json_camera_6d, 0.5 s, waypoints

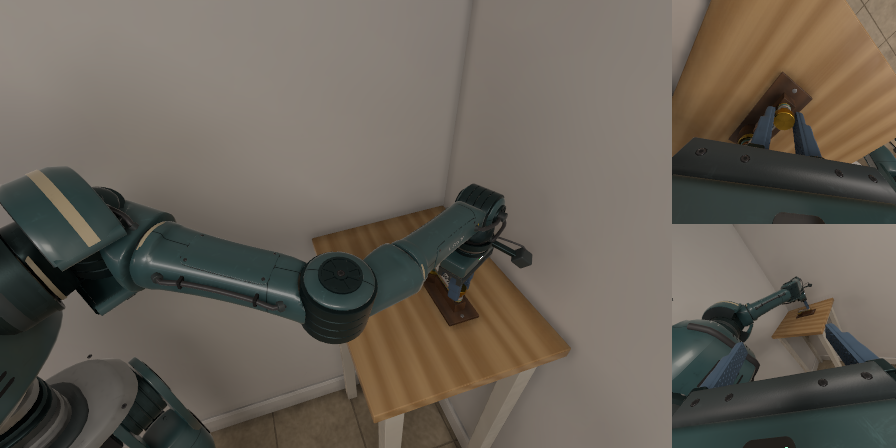R -323 275 130, 64 -45 63, 73 61 -31, 110. L 247 129 695, 7 76 65, -73 49 -48, 26. Base. Camera 631, -8 -76 -64
{"right": {"position": [-0.323, 0.275, 0.130], "rotation": [0.249, -0.654, -0.714, 0.730, 0.611, -0.305], "gripper": 0.110}, "left": {"position": [0.247, 0.129, 0.695], "rotation": [0.683, 0.438, -0.585, -0.727, 0.486, -0.485], "gripper": 0.026}, "base": [0.000, 0.000, 0.000]}

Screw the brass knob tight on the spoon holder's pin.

{"right": {"position": [-0.323, 0.275, 0.130], "rotation": [0.250, -0.654, -0.714, 0.730, 0.612, -0.305], "gripper": 0.110}, "left": {"position": [0.248, 0.130, 0.694], "rotation": [-0.277, 0.632, -0.723, -0.958, -0.123, 0.259], "gripper": 0.016}, "base": [0.000, 0.000, 0.000]}
